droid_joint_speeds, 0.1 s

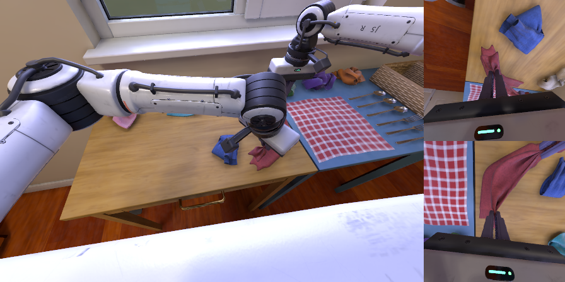R joints 104 47 -109 83 -79 83 -145, 528 -305 900, 0 1 -100, 2 100 1, 6. L joints 88 -6 -90 98 68 -71 47, 363 -213 903, 23 -40 -89, 86 50 0, 6. Torso joints 317. Base. Head -8 55. Camera 141 -10 1275, 57 -8 -82, -14 -99 0

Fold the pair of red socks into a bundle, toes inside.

[-0.13, 0.10, -0.03, -0.05, -0.08, -0.13, -0.13, 0.95, -0.15, -0.22, -0.14, -0.28, -0.16, 0.12, -0.01, 0.95, 0.000, 0.000, 0.000, 0.00, 0.00, 0.00]
